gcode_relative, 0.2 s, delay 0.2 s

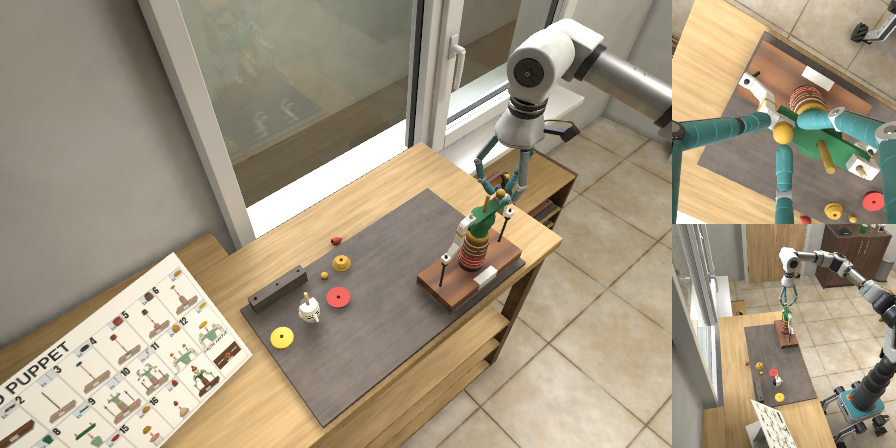R 511 -499 260, -1 -1 -100, 10 100 -1, 27, tips 0 -20 199, 17 10 199, -16 10 199. Base. Camera 232 157 950, 51 -40 -76, -68 -73 -7

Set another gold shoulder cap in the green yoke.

G91 G1 X4.9 Y6.0 Z22.7 A0.1 B0.1 C0.5 S26.9
